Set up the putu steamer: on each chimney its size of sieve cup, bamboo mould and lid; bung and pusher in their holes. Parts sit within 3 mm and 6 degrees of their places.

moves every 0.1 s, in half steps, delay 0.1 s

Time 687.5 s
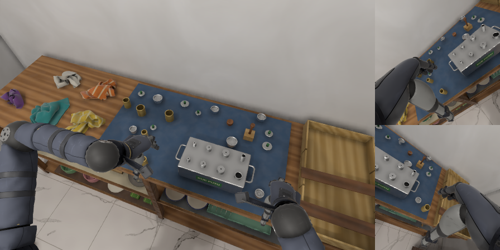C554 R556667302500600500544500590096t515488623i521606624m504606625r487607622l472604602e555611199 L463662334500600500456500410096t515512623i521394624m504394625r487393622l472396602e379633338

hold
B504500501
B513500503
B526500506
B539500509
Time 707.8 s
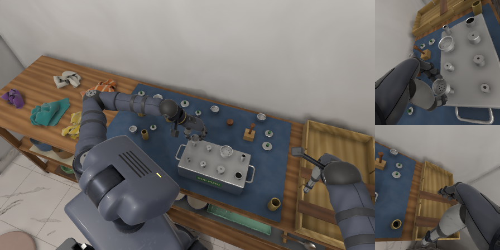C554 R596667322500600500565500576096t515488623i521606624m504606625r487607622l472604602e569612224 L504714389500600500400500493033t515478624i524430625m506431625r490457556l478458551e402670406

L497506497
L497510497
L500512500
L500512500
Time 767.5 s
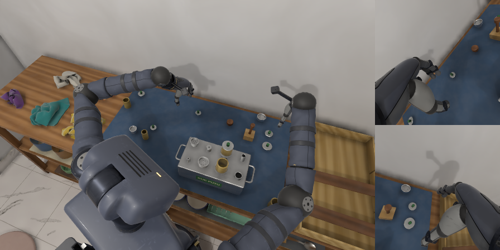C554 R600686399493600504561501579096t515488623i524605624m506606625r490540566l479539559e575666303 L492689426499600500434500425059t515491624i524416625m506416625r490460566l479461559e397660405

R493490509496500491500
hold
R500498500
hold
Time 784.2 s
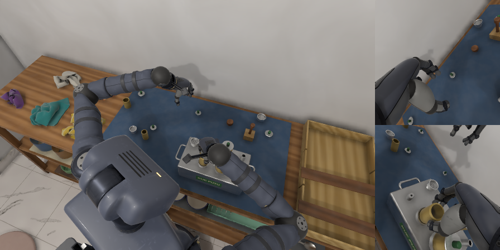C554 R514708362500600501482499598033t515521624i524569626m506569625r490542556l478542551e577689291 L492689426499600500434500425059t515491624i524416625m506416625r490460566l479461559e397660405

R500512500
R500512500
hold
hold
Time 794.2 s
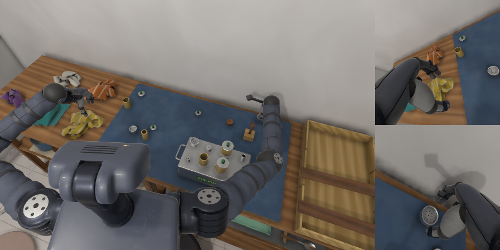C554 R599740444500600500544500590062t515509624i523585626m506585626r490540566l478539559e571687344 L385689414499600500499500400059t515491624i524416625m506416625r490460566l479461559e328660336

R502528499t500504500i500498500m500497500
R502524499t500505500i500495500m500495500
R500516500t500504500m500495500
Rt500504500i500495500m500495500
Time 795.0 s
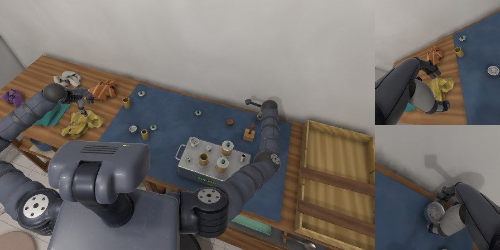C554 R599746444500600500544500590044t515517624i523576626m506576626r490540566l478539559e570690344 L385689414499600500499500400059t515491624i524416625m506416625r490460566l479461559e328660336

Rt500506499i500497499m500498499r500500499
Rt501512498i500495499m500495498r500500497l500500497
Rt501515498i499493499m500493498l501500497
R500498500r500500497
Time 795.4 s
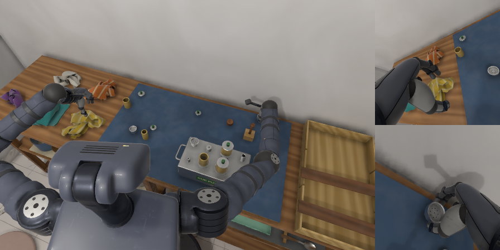C554 R599747444500600500544500590041t515518624i524574625m506575625r490540564l478539558e569690345 L385689414499600500499500400059t515491624i524416625m506416625r490460566l479461559e328660336

R500486500t501515498i499492499m500492499r500500497l501501498
R499470498500498500500m500492498l501501498e514484493
R496450495500494500500r500500497l500500498
R487434488500492500500t501515497r500500497l500500498
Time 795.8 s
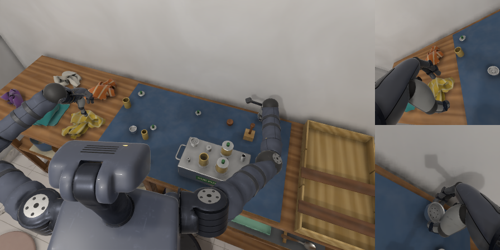C554 R599742444500600500543500590041t515519625i524574625m506574625r490540561l479540555e571688344 L385690414499600500499500400059t515491624i524416625m506416625r490460566l479461559e328660336

R472424476500488500500
R457420465500484500500m500493498r500501498l500501498
R445428455501480502500
R436436449499478503500
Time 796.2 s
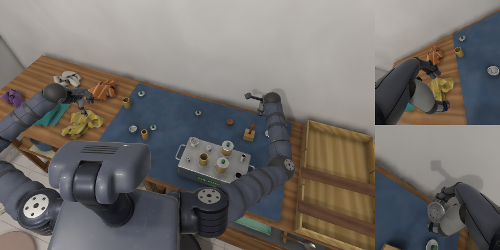C554 R591726438501600501534499594041t515519624i524574625m506574625r491541558l479541553e578684336 L385689414499600500499500400059t515491624i524416625m506416625r490460566l479461559e328660336

R431444447498478501500r499501499l500501499
R428452446498476501500
R427458442499474503500
R426460440499474503500r500501499e524470455
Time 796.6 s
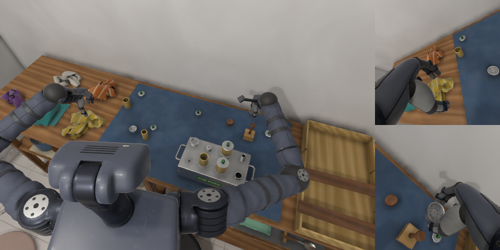C554 R576714426501600501517499599041t515519624i524574625m506574625r490542557l478542551e585679325 L385690414499600500499500400059t515491624i524416625m506416625r490460566l479461559e328660336

R424464439498474501500
R424468439498472501500
R422472440499472503500
R421476438499474503500
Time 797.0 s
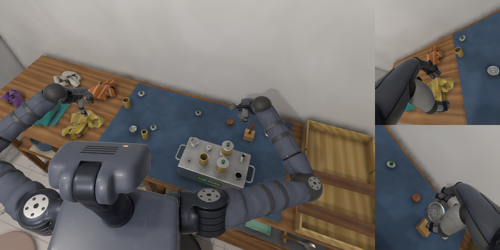C554 R560707413501600501497499600041t515519624i524574625m506574625r490542556l478542551e590673316 L385689414499600500499500400059t515491624i524416625m506416625r490460566l479461559e328660336

R421478438499474503500
R419480438499476503500
R419484437498478501500
R419490437498478501500
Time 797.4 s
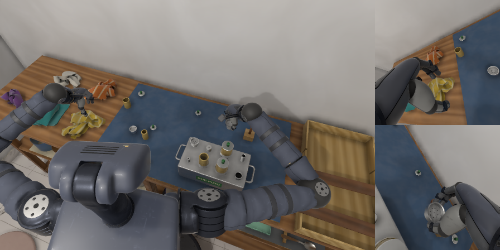C554 R542702399500600500479500598041t515519624i524574625m506574625r490542556l478542551e592669310 L385689414499600500499500400059t515491624i524416625m506416625r490460566l479461559e328660336

R421494438499480503500
R424502439499482503500
R436520449498486501500
R453538464500490500500
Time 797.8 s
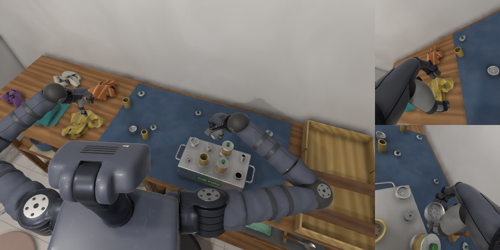C554 R526702386500600500465500594041t515519624i524574625m506574625r490542556l478542551e592668308 L385689414499600500499500400059t515491624i524416625m506416625r490460566l479461559e328660336

R474548482
R493550494
R502538499
R502522499
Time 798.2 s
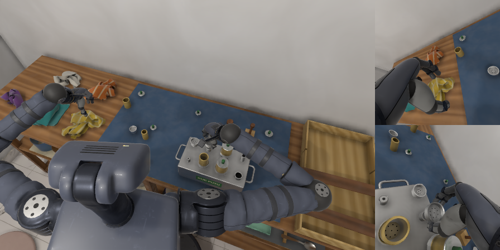C554 R521712382500600500462500592041t515519624i524574625m506574625r490542556l478542551e592670308 L385689414499600500499500400059t515491624i524416625m506416625r490460566l479461559e328660336

R500508500
hold
hold
R498502501
R497506499
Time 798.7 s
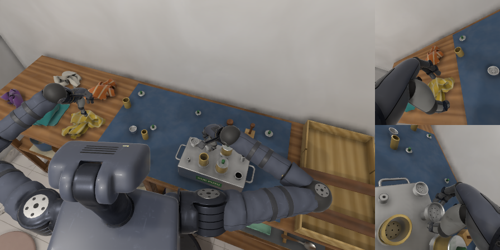C554 R521714382500600500462500593041t515519624i524574625m506574625r490542556l478542551e592670307 L385689414499600500499500400059t515491624i524416625m506416625r490460566l479461559e328660336

R497508499
R500510500
R500512500
R500510500
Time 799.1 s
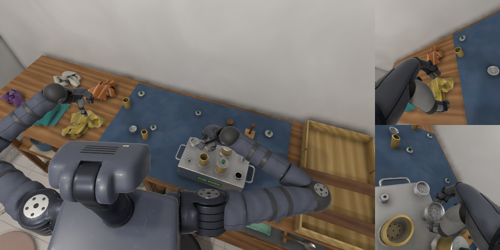C554 R521716382500600500462500593041t515519624i524574625m506574625r490542556l478542551e592671308 L385689414499600500499500400059t515491624i524416625m506416625r490460566l479461559e328660336

R500510500
R500512500
R500512500
R500510500
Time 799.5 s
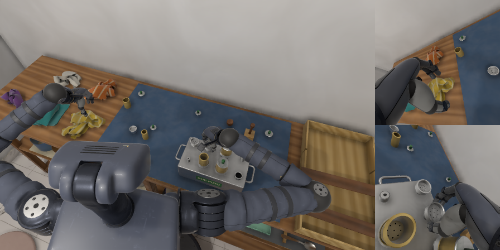C554 R521718382500600500462500593041t515519624i524574625m506574625r490542556l478542551e592671308 L385689414499600500499500400059t515491624i524416625m506416625r490460566l479461559e328660336

R499510498
R499508498
hold
hold
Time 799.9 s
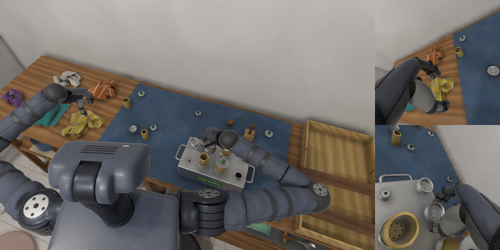C554 R521720382500600500462500593041t515519624i524574625m506574625r490542556l478542551e592671307 L385689414499600500499500400059t515491624i524416625m506416625r490460566l479461559e328660336

Rt501507499i499496499m500497499
R500500500t500499500i500499500m500499500
Rt500498500i500502500m500501500
R500496500t500498500i500503500m500503500
R500484500t500497500i500504500m500504500
R500466500t500501500i500495500m501500500r500498510l501497508
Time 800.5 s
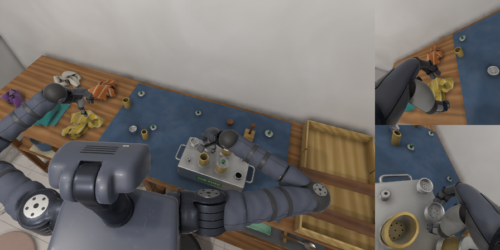C554 R521720382500600500462500593046t515516624i524576625m506577625r490542556l478542551e592672308 L385690414499600500499500400059t515491624i524416625m506416625r490460566l479461559e328660336

R503444501500502500500i500495500m501500500
R508428504t500501500i500495500
R523416511500504500500t500502500i500499500m500499500
R544414520498506501500t500507499i500497499m499496499r500500499
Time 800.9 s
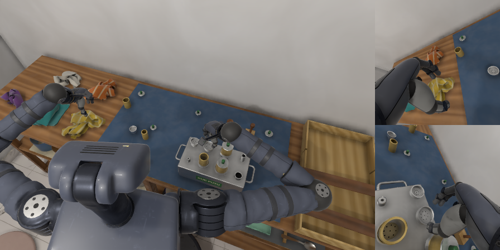C554 R522706383500600500463500593043t515516624i524572626m507577625r490540566l479539559e592669308 L385689414499600500499500400059t515491624i524416625m506416625r490460566l479461559e328660336

R567432530498508501500t500503500i500496500m500497500r500500501
R587460538500508500500t500505500m500495500r500500501
R597490543500508500500t500503500m500496500r500500501
R600512544500508500500t500504500m500495500
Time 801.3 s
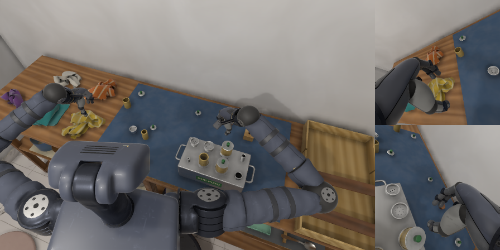C554 R538694390500600500469500595034t515521624i524568625m507572625r490540566l479539559e593665305 L385689414499600500499500400059t515491624i524416625m506416625r490460566l479461559e328660336

R595530543500510500500i500498500m500499500r500500499
R595538541502512499500t500507499i499496499m500497499r500500498l500501499
R592546540502510499500t500501500i500499500m500499500r500500499l500501500
R589550539499510498500i500502500r500500501l500500501
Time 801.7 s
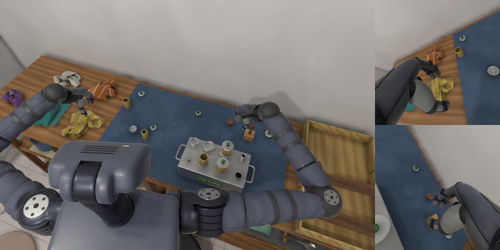C554 R559701399499600500476500597026t515527624i523565625m506569625r490540565l479539559e593663302 L385689414499600500499500400059t515491624i524416625m506416625r490460566l479461559e328660336

R588554540499510498500r500500501
R585558539502510499500
R584560537502510499500e496518518
R582562536501510497500
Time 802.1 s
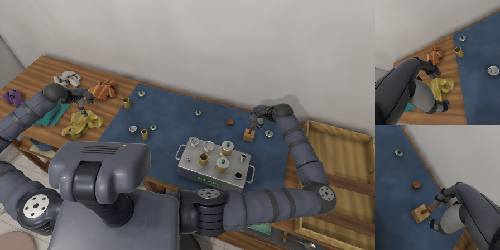C554 R578713408499600499483500599028t515525624i524568625m506569625r490540566l479539560e593667305 L385689414499600500499500400059t515491624i524416625m506416625r490460566l479461559e328660336

R580564536501510497500
R575570536500508500500
R570570532500506500500
R560566529501506497500
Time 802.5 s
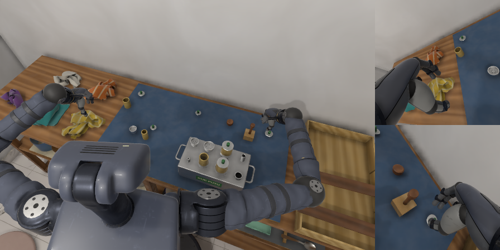C554 R596727415499600499489501599028t515525624i524568625m506569625r490540566l479539560e591674312 L385689414499600500499500400059t515491624i524416625m506416625r490460566l479461559e328660336

R546556521501506497500
R531546514
R515532507
R506520504
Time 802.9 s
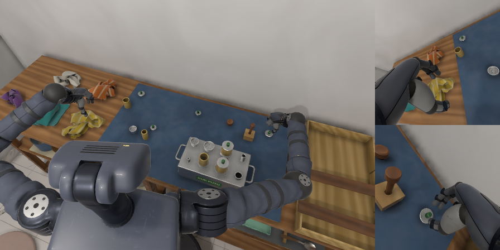C554 R605739419500600499492500600028t515525624i524568625m506569625r490540566l479539560e587681320 L385689414499600500499500400059t515491624i524416625m506416625r490460566l479461559e328660336

hold
hold
hold
R500508500
R500516500t500503500i500497500m500497500
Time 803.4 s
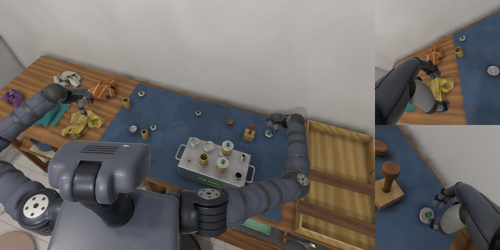C554 R605741420500600500492500600028t515525624i524568625m506569625r490540566l479539560e586683321 L385689414499600500499500400059t515491624i524416625m506416625r490460566l479461559e328660336

R500522500t500504500i500498500m500498500r500500499l500500499
R500526500t500503500i500497500m500497500r499500500
R498522501t500504500i500495500m500495500r499500500
R500514500t500504500r500500501
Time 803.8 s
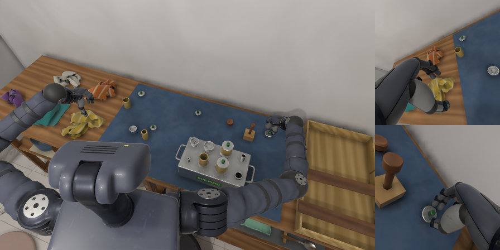C554 R606745420500600500492500600023t515528624i524566625m506566625r490540566l479539559e585685322 L385689414499600500499500400059t515491624i524416625m506416625r490460566l479461559e328660336

Ri500495500m500495500
R500504500t500504500i500495500m500495500
Rt500504500i500495500m500495500l500500501
Ri500495500m500495500
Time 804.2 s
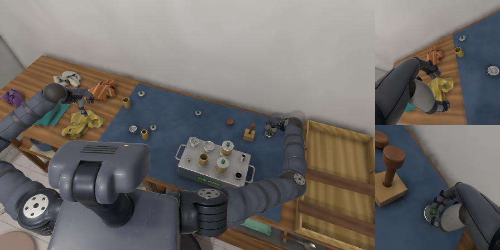C554 R606747420500600500493500600013t515532624i524560625m506560625r490540566l479539559e584685322 L385689414499600500499500400059t515491624i524416625m506416625r490460566l479461559e328660336

Rt500499500m500495500
Ri500500499m500495500
R499502498t500505499i499497499m500499499r500500499l501500499
Rt501511497i499496498m500499498r500500497l501500498
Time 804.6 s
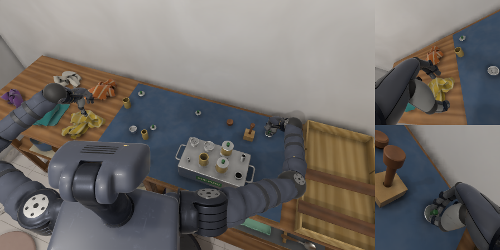C554 R605747420500600500492500600009t515532625i524557626m506555626r490540567l478539560e584686322 L385689414499600500499500400059t515491624i524416625m506416625r490460566l479461559e328660336

R500498500t500508498i499497499m500501499l501500497
R500486500t500507498i499497499m500499499r500500497
R497470499t501507498i499495499m499497499r500500497l500500497
R488450492500494500500t501508498r500500497
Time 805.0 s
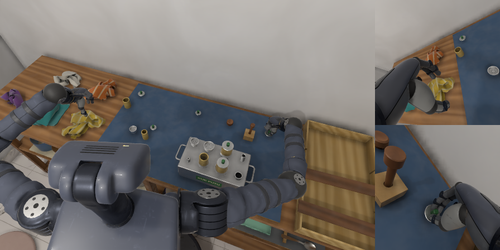C554 R605747420500600500492500600007t515535624i524557625m507556625r490540564l479539557e585685322 L385690414499600500499500400059t515491624i524416625m506416625r490460566l479461559e328660336

R475436484500488500500r500500497l501501498
R458428473500480500500i499495498r500500497l501501498
R442426464500476500500t501508498l501501498
R434428461499472503500t501510497i499494498m500496498r500501497l500500498
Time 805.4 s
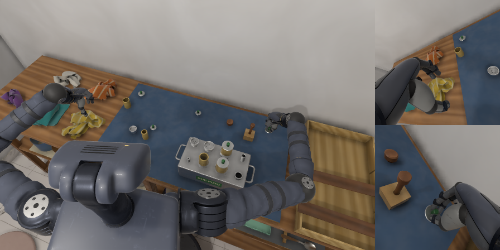C554 R600734416501600500484500599006t515535624i524556626m506556625r490540560l479540554e588679316 L385689414499600500499500400059t515491624i524416625m506416625r490460566l479461559e328660336

R431432458499468503500t501511497l500500498
R428438456498466501500l500501498
R428440456498464501500r500501499l500501499
R430444456499464503500
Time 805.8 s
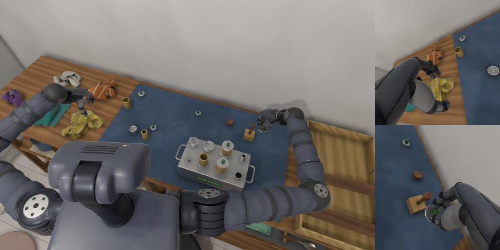C554 R585719407501600500462501592005t515536624i524556626m506556625r490541558l479540552e592670307 L385689414499600500499500400059t515491624i524416625m506416625r490460566l479461559e328660336

R431446458501464502500i498493497r499501499l500501499
R431450458501464502500
R431454458499464503500
R431456458499464503500r500502499
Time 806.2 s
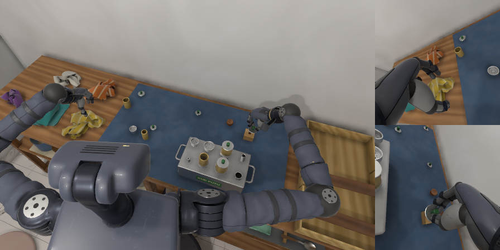C554 R570707398501600500439500579005t515536624i524556625m506556625r490542556l478542551e593664302 L385689414499600500499500400059t515491624i524416625m506416625r490460566l479461559e328660336

R429456458499464503500
R429458458499464503500
R426460457500464500500
R425464453500464500500
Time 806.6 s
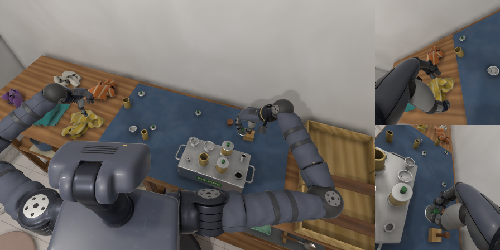C554 R555698388500600500420500560005t515536624i524556625m506556625r490543556l478542551e593662301 L385689414499600500499500400059t515491624i524416625m506416625r490460566l479461559e328660336

R422466452499464503500
R418468452499464503500e500512522
R415474449498464501500e497516527
R412482448498466501500e497516531
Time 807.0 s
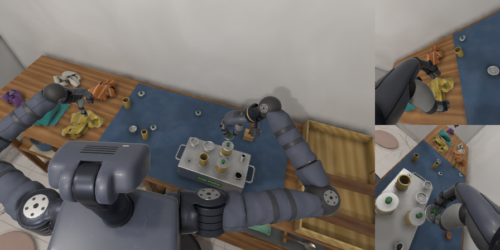C554 R537691378500600500407500536005t515536624i524556625m506556625r490543556l478542550e593664304 L385689414499600500499500400059t515491624i524416625m506416625r490460566l479461559e328660336

R412496448499470503500e493520533
R422516452501474502500
R436536460500478500500
R458546473498484501500
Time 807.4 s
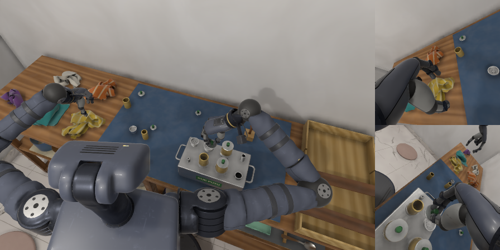C554 R519690367500600500401500513005t515536624i524556625m506556625r490543556l478542550e592668310 L385689414499600500499500400059t515491624i524416625m506416625r490460566l479461559e328660336

R479546489499490503500
R494534496499494503500
R499522498
hold
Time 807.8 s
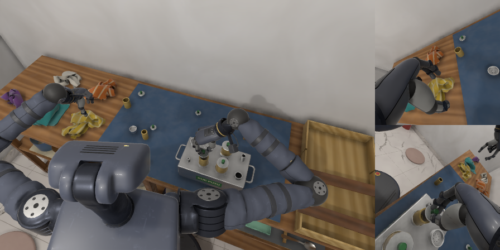C554 R513699363500600499400500504005t515536624i524556625m506556625r490543556l478542550e591671312 L385690414499600500499500400059t515491624i524416625m506416625r490460566l479461559e328660336

hold
hold
R502502499
R503506497
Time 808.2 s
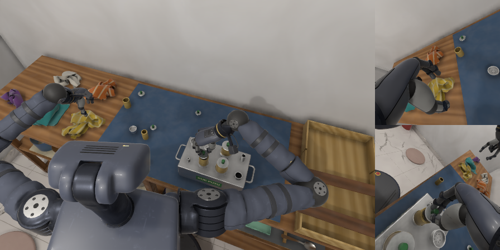C554 R513700363499600500400500504005t515536624i524556625m506556625r490543556l478542550e591671311 L385690414499600500499500400059t515491624i524416625m506416625r490460566l479461559e328660336

R504508494
R502508495
R499508498
R500510500
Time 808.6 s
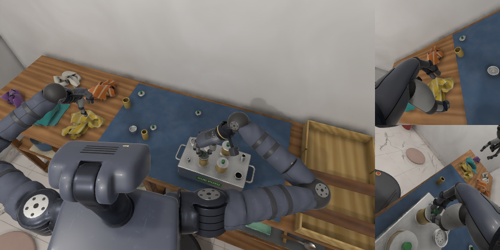C554 R513702362499600500400499504005t515536624i524556625m506556625r490543556l478542550e592670310 L385689414499600500499500400059t515491624i524416625m506416625r490460566l479461559e328660336

R500510500
R500510500
R499508498
hold
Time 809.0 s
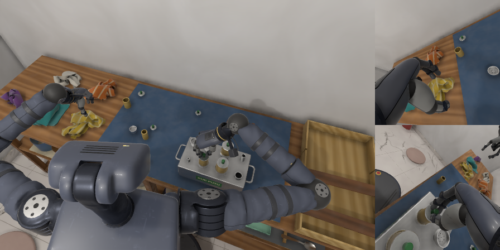C554 R513704362499600499400499504005t515536624i524556625m506556625r490543556l478542550e592670309 L385689414499600500499500400059t515491624i524416625m506416625r490460566l479461559e328660336

hold
hold
R501500502t501506498i499495498m500498499 L510498503500502500500t500499500i500501500m500501500
R501498502t500502500i500499500m500499500 L522500507t500494500i500503500m500503500
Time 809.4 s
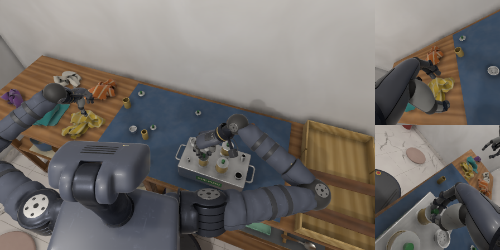C554 R513704362500600499400500504005t515536624i524556625m506556625r490543556l478542550e592670309 L385689414499600500499500400059t515491624i524416625m506416625r490460566l479461559e328660336

Rt500499500i500501500m500501500 L538520511500506500500t500497500m500502500
R500494500t500498500i500503500m500503500 L551546515500510500500t500495500m500503500
R500482500t500497500i500504500m500504500 L560566518500512500500t500501500m500501500
R500470500t500495500i500506500m500506500r500499501l500500501 L566578518500516500500
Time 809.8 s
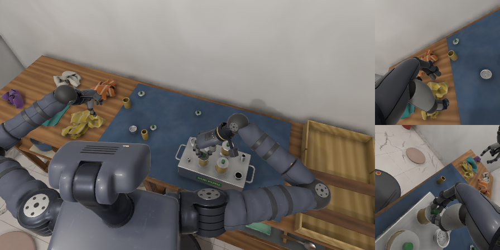C554 R513703362499600500400500504010t515533625i524558625m506558625r490543556l478542550e592670309 L395696417499600500494500400052t515486624i524419625m506419625r490460566l479461559e331662341

R507456508500508500500t500494500i500508500m500508500r500498504l500498503 L567582520502518499500m500499500
R515446518502518499500i500506500r500499503l501497504 L566584518501520497500e534532534
R523446528500528500500r500498506l500499504 L564586517499520498500
R528452534500534500500r500499504l500499503 L559588516500520500500
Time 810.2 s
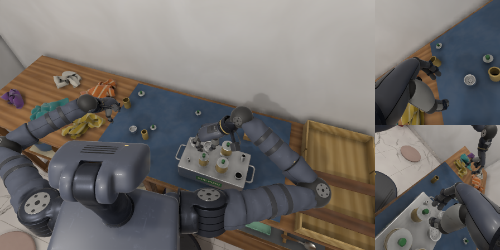C554 R516693365500600500401500513024t514528625i524566625m506566625r490542559l479539554e592668310 L409714421500600499480499402054t515488624i524419625m506419625r490460566l479461559e338669349

R529460536500538500500r500500504l500500502 L553584516502516499500
R528466534500538500500r500500503l501500502 L546578515502514499500
R526468531500538500500 L535566508502510499500
R526472531502536499500r500500502l500500502 L523552504502506499500
